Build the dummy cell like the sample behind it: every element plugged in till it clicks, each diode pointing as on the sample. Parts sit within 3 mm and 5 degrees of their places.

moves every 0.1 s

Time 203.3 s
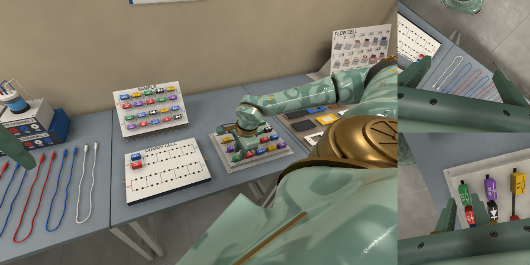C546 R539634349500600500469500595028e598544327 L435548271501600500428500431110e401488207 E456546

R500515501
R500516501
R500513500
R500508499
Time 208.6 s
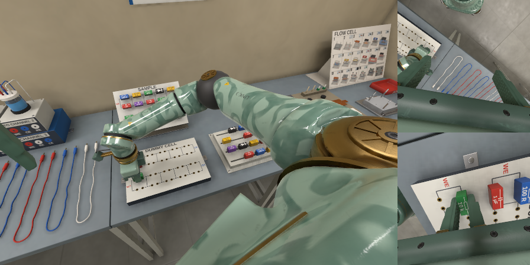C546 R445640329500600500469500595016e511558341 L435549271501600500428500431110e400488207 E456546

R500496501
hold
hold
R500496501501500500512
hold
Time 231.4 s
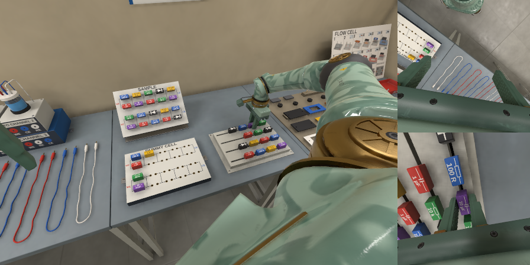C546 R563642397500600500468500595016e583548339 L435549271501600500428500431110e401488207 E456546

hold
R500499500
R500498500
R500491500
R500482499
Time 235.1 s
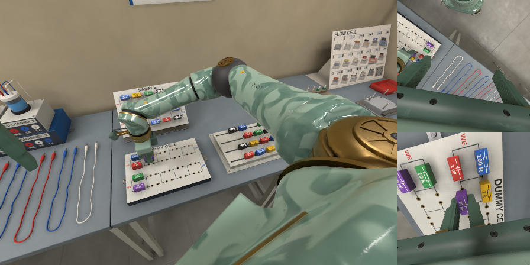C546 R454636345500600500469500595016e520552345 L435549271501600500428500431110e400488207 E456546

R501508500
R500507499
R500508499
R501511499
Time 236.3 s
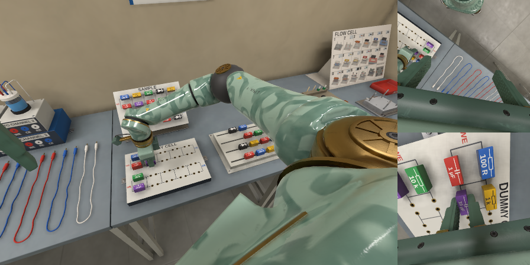C546 R454641345500600500469500595016e520556344 L435549271501600500428500431110e401488207 E456546

hold
R501497500500500500512
hold
hold
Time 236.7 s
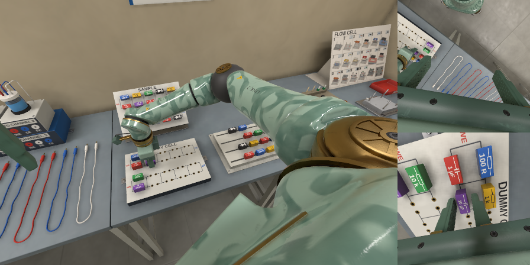C546 R454641345500600500469500595028e520556344 L435549271501600500428500431110e400488207 E456546

hold
R500494499
R500484499
R506479501
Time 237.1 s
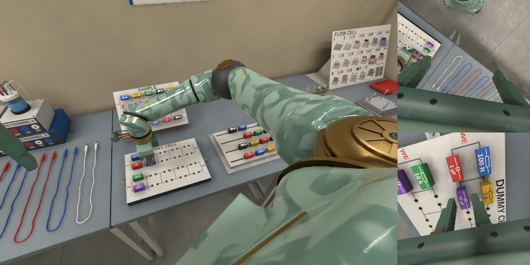C546 R454636345500600500469500595028e521554345 L435549271501600500428500431110e401488207 E456546

R516482501
R530486503
R543489505
R550492505
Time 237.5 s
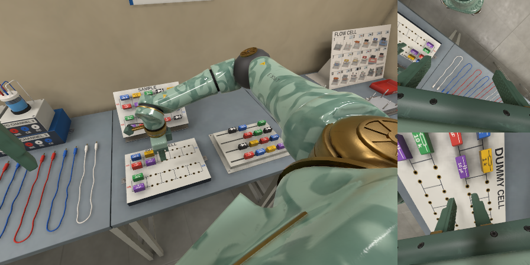C546 R469630347500600500469499595028e533548349 L435549271501600500428501431110e400488207 E456546

R552496505
R552498505
R552500505
R552500506
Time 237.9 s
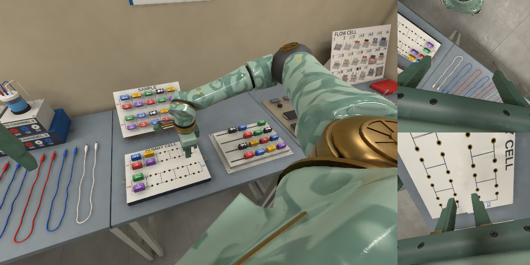C546 R492630349500600500469499595028e556546349 L435549271501600500428501431110e400488207 E456546

R552500506
R552499505
R552499505
R552500505
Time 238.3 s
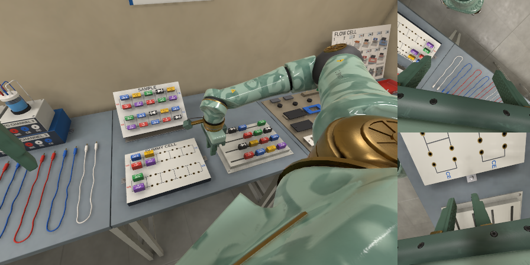C546 R515630352499600501468499595028e577544342 L435549271501600500428501431110e400488207 E456546

R551500505
R551500506
R552500506
R552500505e534501467
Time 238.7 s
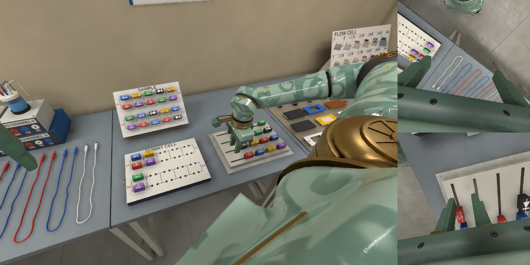C546 R538630355500600500468500595028e596543330 L435549271501600500428501431110e400488207 E456546

R551500505e531503467
R548503506
R544508505
R536510504
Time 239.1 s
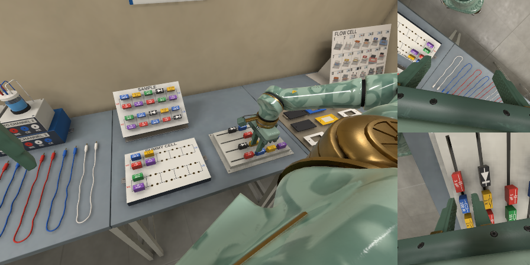C546 R558632357499600500469500595028e607543317 L435549271501600500428501431110e400488207 E456546

R524509502
R513506501
R505502501
hold
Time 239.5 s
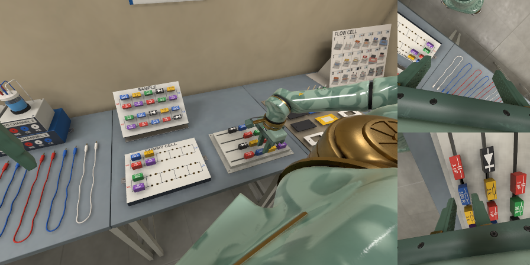C546 R563634357500600500469500595028e609543314 L435549271501600500428500431110e401488207 E456546

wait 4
R499500499
hold
hold
hold
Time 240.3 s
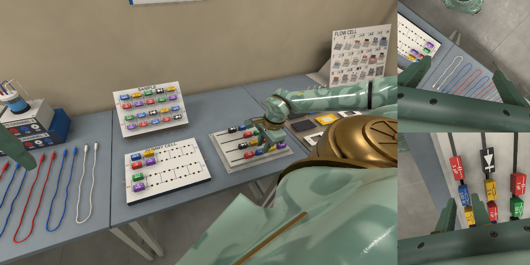C546 R563634357500600500469500595028e609543314 L435549271501600500428500431110e401488207 E456546

R500507500
R500515500
R501516500
R501512500
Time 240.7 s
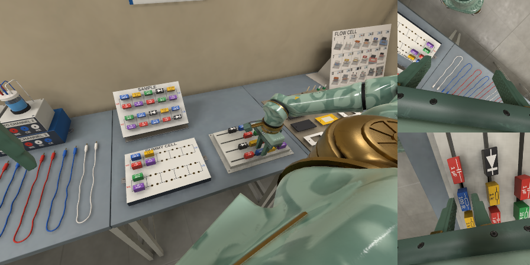C546 R563639357500600500469500595028e607543317 L435549271501600500428500431110e401488207 E456546

R500508500
R500504499
hold
hold
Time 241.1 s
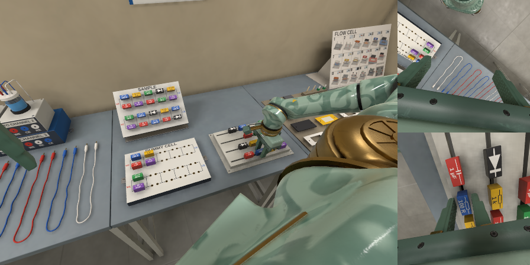C546 R563642357500600500469500595028e606543318 L435549271501600500428500431110e401488207 E456546

R500500500500500500472
hold
hold
hold
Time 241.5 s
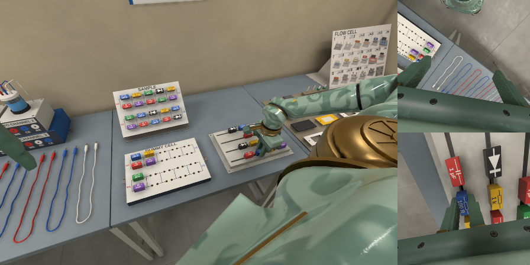C546 R563642358500600500469500595016e606543318 L435549271501600500428500431110e401488207 E456546

R500498500
R500491500
R500482500
R501475499
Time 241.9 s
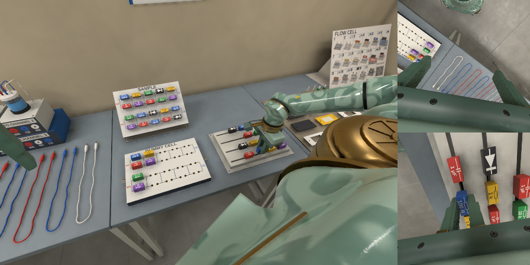C546 R563636357500600500469500595016e608543316 L435549271501600500428500431110e400488207 E456546

R499472499
R492480498
R482491496
R468496493
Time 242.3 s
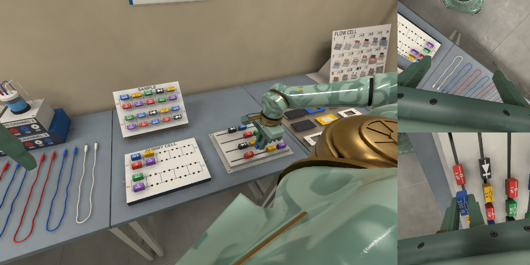C546 R558629356500600500469500595016e609542315 L435549271501600500428500431110e400488207 E456546

R458496491
R452497489
R450499487
R449500487
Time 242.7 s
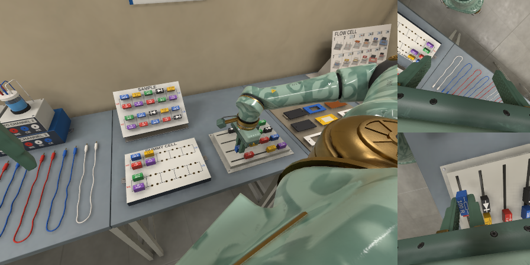C546 R536628351501600500469500595016e600543326 L435549271501600500428500431110e401488207 E456546

R449499488
R449499488
R449500488
R450500488e455502525
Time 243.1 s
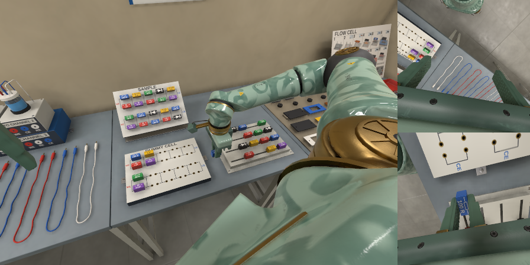C546 R513628346501600500469500595016e582545339 L435549271500600500428500431110e401488207 E456546

R450500488e453501522
R449499488
R449499488
R450500488
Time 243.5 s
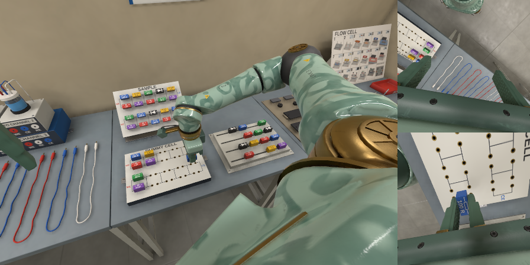C546 R491628341501600500469500595016e560546348 L435549271501600500428500431110e401488207 E456546

R450500488
R450500488
R450501488
R454507489
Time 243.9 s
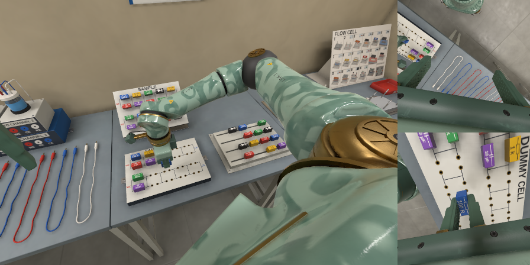C546 R469629335501600500469500595016e538549349 L435549271501600500428500431110e401488207 E456546

R460512490
R472512493
R483509496
R493504499
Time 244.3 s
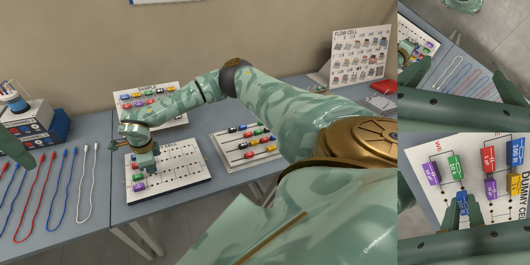C546 R457634332500600500469500595016e524553346 L435549271501600500428500431110e401488207 E456546

hold
R501500500
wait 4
R501499500
hold
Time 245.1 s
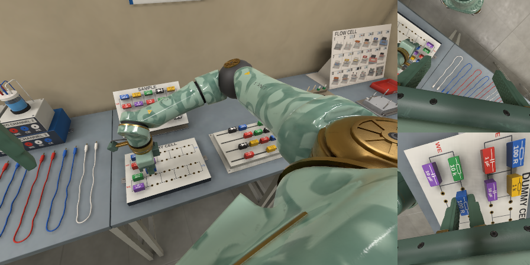C546 R458634333500600500469500595016e524554346 L435549271501600500428500431110e401488207 E456546

hold
hold
R501504500
R501508500
R500508500
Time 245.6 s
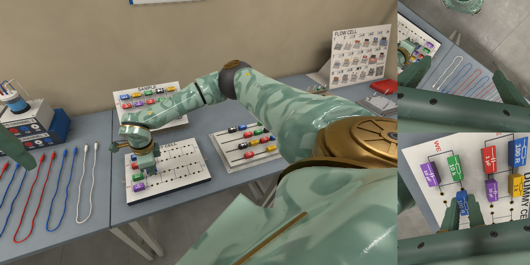C546 R458635333500600500469500595016e524555346 L435549271501600500428500431110e401488207 E456546

R500507500
R500508500
R501511500
R501515500
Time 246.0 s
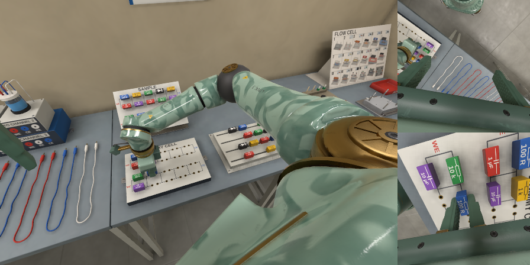C546 R457639333500600500469500595016e523557346 L435549271501600500428501431110e400488207 E456546

R501518500
R501516500
R501513501
R501505501
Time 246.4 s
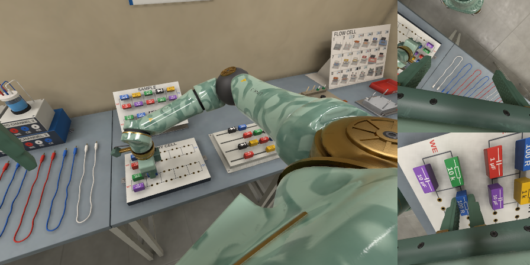C546 R457641333500600500469500595016e523558345 L435549271501600500428501431110e400488208 E456546

R501499501
R501497501
hold
hold
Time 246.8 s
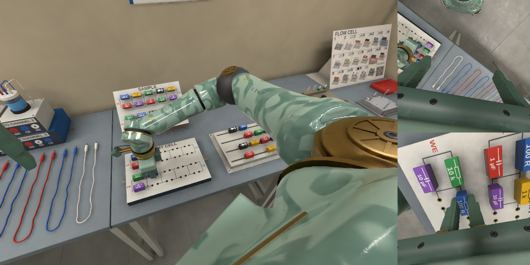C546 R458641332500600500469500595016e524558345 L435549271501600500428501431110e401488207 E456546

R501497500500500500512
hold
hold
hold
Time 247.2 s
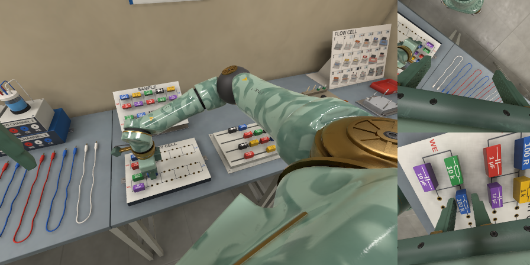C546 R458640333500600500469500595028e523557345 L435549271501600500428500431110e401488207 E456546

R500494500
R500484500
R505479501
R516482503
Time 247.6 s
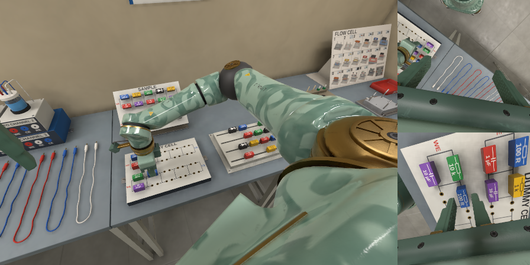C546 R459634333500600500469500595028e525554346 L435549271501600500428501431110e401488207 E456546

R528486506
R541488509
R548491511
R550496510
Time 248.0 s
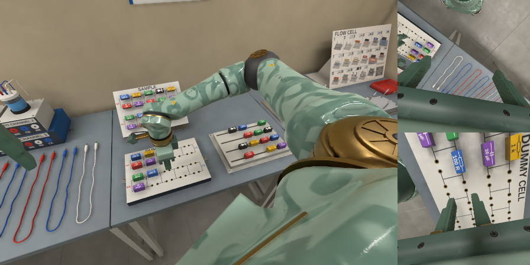C546 R475629337499600500469500595028e542549349 L435549271501600500428501431110e401488207 E456546

R549498510
R549499510
R550500510
R549500510
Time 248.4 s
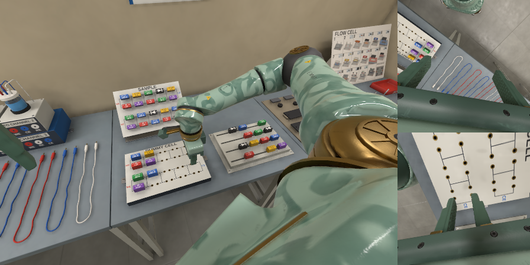C546 R497629341499600500469500595028e564547347 L435549271501600500428501431110e401488207 E456546

R549500510
R549500510
R549500511
R549500511
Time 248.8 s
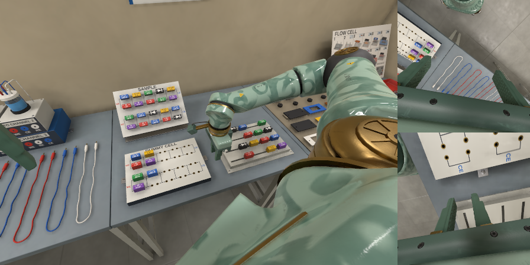C546 R518629346499600500468500595028e585545338 L435549271501600500428501431110e401488207 E456546

R549500510
R549500510
R546503510
R542509509
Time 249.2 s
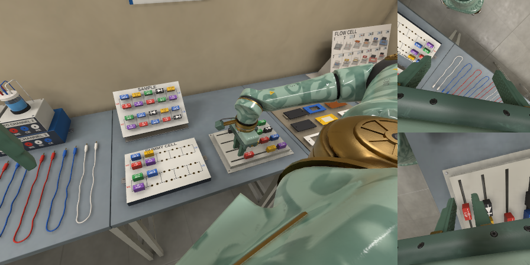C546 R540630351500600500468500595028e600542326 L435549271501600500428501431110e400488207 E456546

R534512508
R523510505e508501489
R512506502e504502494
R504502501e501501498
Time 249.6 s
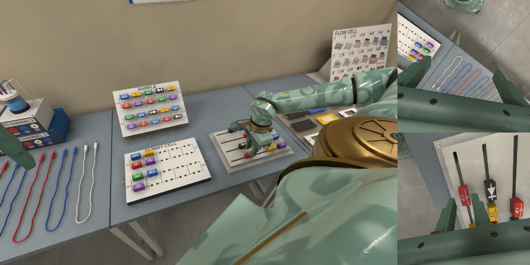C546 R551633353500600500468500595028e605542321 L435548271501600500428500431110e401488207 E456546

hold
hold
hold
R500499500
R500500500
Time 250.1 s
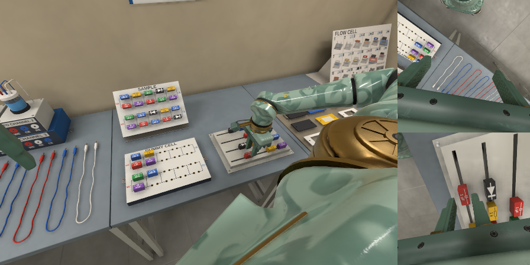C546 R551634353500600500469500595028e604542321 L435548271501600500428500431110e401488207 E456546

R500507499
R500515499
R500516500
R501513500
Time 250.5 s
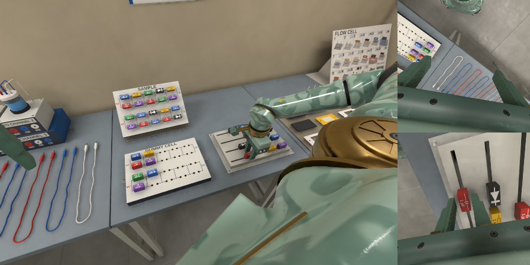C546 R551640353500600500468500595028e602543323 L435548271501600500428500431110e401488207 E456546

R500507500
R500503499
R500501499
hold
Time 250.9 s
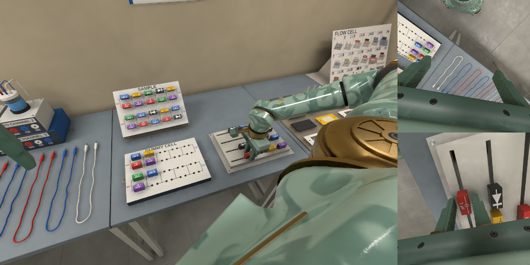C546 R551641353500600500469500595028e601543324 L435548271501600500428500431110e401488207 E456546

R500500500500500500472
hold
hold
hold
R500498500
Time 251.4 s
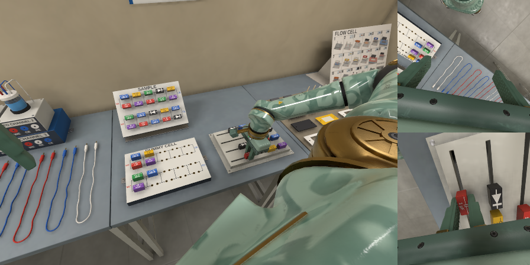C546 R551641354500600500469500595016e601543324 L435548271501600500428500431110e401488207 E456546

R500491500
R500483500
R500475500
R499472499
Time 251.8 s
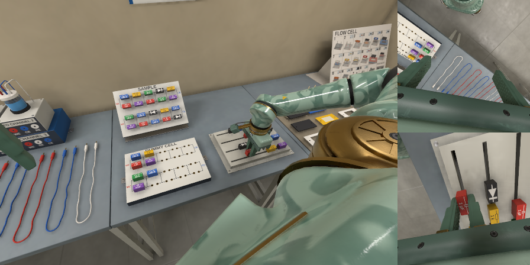C546 R551634353500600500468500595016e604542321 L435548271501600500428500431110e401488207 E456546

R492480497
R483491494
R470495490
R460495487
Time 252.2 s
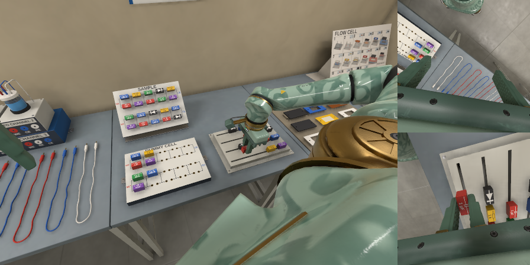C546 R543629351500600500469500595017e602542323 L435548271501600500428500431110e401488207 E456546

R454497484
R452499483
R452500483e462503530
R452500483
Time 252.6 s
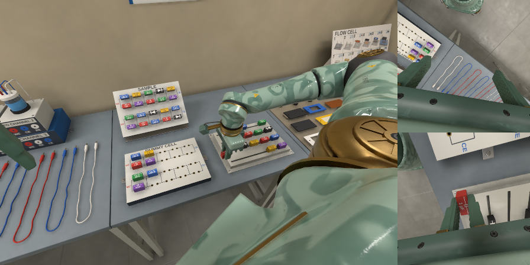C546 R523628344501600500469500595016e588544336 L435548271500600500428500431110e401488207 E456546

R452499484
R452500483
R452500483
R451500483
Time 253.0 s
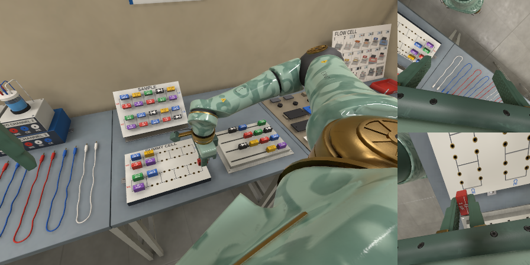C546 R501628336501600500469500595016e567546346 L435549271501600500428500431110e401488207 E456546

R452500483
R452499483e448504507
R452500484e448504503
R453501484e450506499
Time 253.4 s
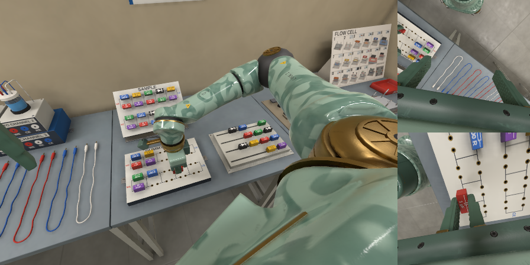C546 R479628329501600500469500595016e544549349 L435549271500600500428500431110e401488207 E456546

R457507485e455509496
R462512487
R473511490
R484508494
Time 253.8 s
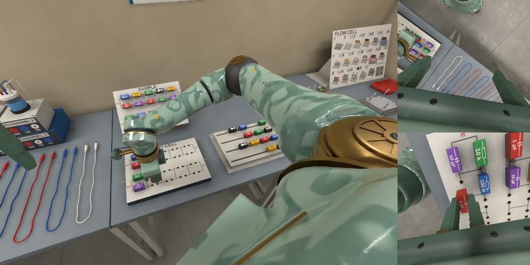C546 R463632323501600500469500595016e527553347 L435548271501600500428500431110e401488207 E456546

R493505498
hold
hold
hold
